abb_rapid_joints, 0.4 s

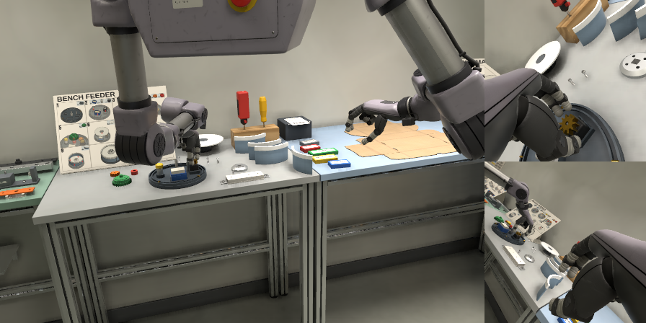R joints -7 34 109 96 -59 -66, 430 -220 178, 25 51 -83, 37 74 56, 40, tips 15 19 124, 23 74 126, 5 75 125, -11 40 66, -27 38 60. L joints -2 4 96 -5 -57 12, 478 313 61, 2 2 -100, -98 -17 -3, 38, tips 15 -20 124, 23 -74 125, 5 -74 125, -11 -40 64, -27 -37 57. Torso joints 623. Base. Camera -702 -228 503, 90 28 -34, 28 -96 -6
T_ROB_R: MoveAbsJ [-6.9,34.4,109.4,96.3,-59.1,-66.4], vmax, fine, tool0;
T_ROB_R: g_MoveTo 40.1;
T_ROB_R: Set_thumb [14.8,19.3,124.5];
T_ROB_R: Set_index [22.9,74.1,125.7];
T_ROB_R: Set_middle [5.0,74.6,125.1];
T_ROB_R: Set_ring [-11.3,40.0,66.2];
T_ROB_R: Set_little [-27.0,37.5,59.6];
T_ROB_L: MoveAbsJ [-2.0,3.5,96.4,-5.0,-56.6,12.3], vmax, fine, tool0;
T_ROB_L: g_MoveTo 38.5;
T_ROB_L: Set_thumb [15.0,-20.1,123.8];
T_ROB_L: Set_index [22.9,-73.6,125.2];
T_ROB_L: Set_middle [5.0,-73.6,124.7];
T_ROB_L: Set_ring [-11.3,-39.9,64.1];
T_ROB_L: Set_little [-27.0,-37.3,57.4];
Set_torso [622.7];
Set_base [0.0,0.0,0.0];

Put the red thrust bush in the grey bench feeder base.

T_ROB_R: MoveAbsJ [-6.9,34.2,109.4,96.1,-59.2,-66.4], vmax, fine, tool0;
T_ROB_R: g_MoveTo 40.6;
T_ROB_R: Set_thumb [14.5,18.7,124.6];
T_ROB_R: Set_index [23.0,74.3,125.7];
T_ROB_R: Set_middle [5.0,75.0,125.2];
T_ROB_R: Set_ring [-11.3,39.9,65.5];
T_ROB_R: Set_little [-27.0,37.5,59.7];
T_ROB_L: MoveAbsJ [-1.9,6.5,103.1,-2.1,-63.5,12.3], vmax, fine, tool0;
T_ROB_L: g_MoveTo 37.6;
T_ROB_L: Set_thumb [14.9,-20.6,123.8];
T_ROB_L: Set_index [22.7,-73.3,125.2];
T_ROB_L: Set_middle [5.0,-72.9,124.9];
T_ROB_L: Set_ring [-11.5,-40.0,65.9];
T_ROB_L: Set_little [-27.3,-37.2,58.8];
Set_base [-0.1,0.0,0.0];
